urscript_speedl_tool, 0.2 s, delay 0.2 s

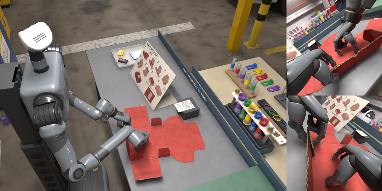R -26 1335 915, -15 99 7, 52 2 86, 38, tips 16 6 124, 26 78 125, 6 44 73, -13 41 65. L -110 1303 989, 8 99 -13, -99 7 -9, 2, tips 14 -32 123, 24 -56 123, 6 -45 63, -14 -43 56. Base. Camera 1353, 0 71 70, 100 0 0

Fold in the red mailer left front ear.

speedl(in_tool([0.000, 0.000, 0.000, 0.00, 0.00, 0.00]), a=5) # right
rq_move(136) # right
set_thumb([0.000, 0.000, 0.000]) # right
set_index([0.000, 0.000, 0.000]) # right
set_middle([0.000, 0.000, 0.000]) # right
set_ring([0.000, 0.000, 0.000]) # right
speedl(in_tool([0.000, 0.000, 0.000, 0.00, 0.00, 0.00]), a=5) # left
rq_move(216) # left
set_thumb([0.009, 0.045, 0.001]) # left
set_index([0.006, -0.046, 0.005]) # left
set_middle([0.000, 0.000, 0.026]) # left
set_ring([-0.001, 0.003, 0.025]) # left
set_base([0.000, 0.000, 0.00])
